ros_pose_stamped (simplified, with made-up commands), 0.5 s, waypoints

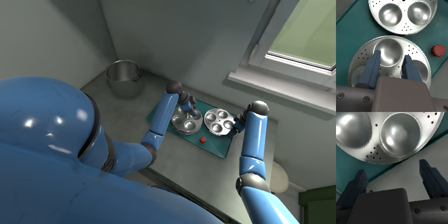R 616 -79 57, 3 7 -100, 93 -38 0, 94. L 571 168 122, 32 -43 -84, -84 -54 -4, 40. Base. Camera 92 39 769, 50 31 -81, 53 -85 0
right_pose: {position: {x: 0.6162, y: -0.0789, z: 0.0567}, orientation: {x: -0.830, y: -0.557, z: -0.030, w: 0.020}}
right_gripper: {position: 0.0940}
left_pose: {position: {x: 0.5714, y: 0.1678, z: 0.1217}, orientation: {x: 0.840, y: -0.465, z: 0.255, w: 0.115}}
left_gripper: {position: 0.0399}
base: {forward: 0.0000, left: 0.0000, turn_left: 0.000}

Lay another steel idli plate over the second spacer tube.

right_pose: {position: {x: 0.6166, y: -0.0790, z: 0.0563}, orientation: {x: -0.830, y: -0.557, z: -0.030, w: 0.020}}
left_pose: {position: {x: 0.6320, y: 0.1344, z: 0.1593}, orientation: {x: 0.760, y: -0.617, z: 0.180, w: 0.092}}
left_gripper: {position: 0.0799}
base: {forward: 0.0002, left: -0.0001, turn_left: 0.000}
